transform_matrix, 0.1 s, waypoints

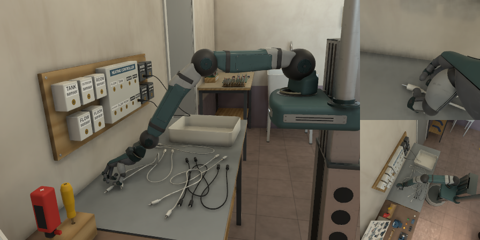R 740 258 19, 15 51 -85, 96 -29 0, 11, tips 18 29 106, 17 65 108, 6 43 74. Base. Camera 173 1135 566, 28 -92 -28, -96 -28 -5
matrix: 0.251 0.956 0.154 0.740 0.811 -0.295 0.506 0.258 0.529 -0.002 -0.849 0.019; gripper: 0.011; thumb: 0.018 0.029 0.106; index: 0.017 0.065 0.108; middle: 0.006 0.043 0.074
base: 0.000 0.000 0.000

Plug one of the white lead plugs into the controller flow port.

matrix: 0.254 0.953 0.165 0.743 0.800 -0.303 0.518 0.262 0.543 0.000 -0.840 -0.002; index: 0.017 0.067 0.107; middle: 0.006 0.044 0.074
